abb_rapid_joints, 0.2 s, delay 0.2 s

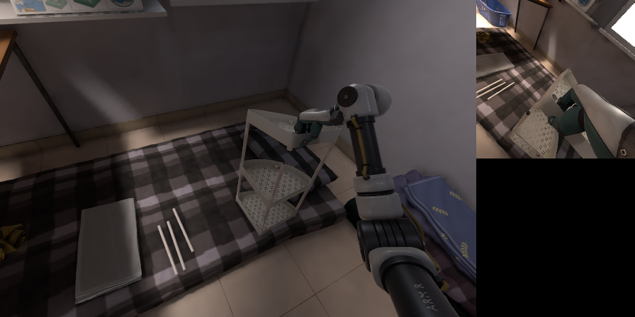R joints 56 36 84 56 -92 -20, 632 -399 754, -3 10 -99, 91 42 2, 0, tips 17 38 124, 21 51 126, 5 49 123, -12 46 122, -26 48 108. Torso joints 133. Base. Head -17 32. Camera 215 -31 1208, 63 -25 -73, -28 -96 8
MoveAbsJ [55.6,36.4,83.7,55.7,-91.6,-20.4], vmax, fine, tool0;
g_MoveTo 0.0;
Set_thumb [16.9,38.5,123.7];
Set_index [21.3,50.7,125.7];
Set_middle [4.6,49.4,123.1];
Set_ring [-11.8,46.3,121.8];
Set_little [-25.5,48.2,108.3];
Set_torso [132.9];
Set_base [0.0,0.0,0.0];
Set_head [-17.2,31.8];

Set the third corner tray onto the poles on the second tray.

MoveAbsJ [47.2,38.2,92.1,54.6,-83.6,-19.9], vmax, fine, tool0;
Set_thumb [18.4,70.4,107.6];
Set_index [19.1,28.2,114.7];
Set_middle [4.9,44.0,120.3];
Set_ring [-11.7,42.0,118.9];
Set_little [-25.4,48.0,108.2];
Set_base [0.0,0.1,0.0];
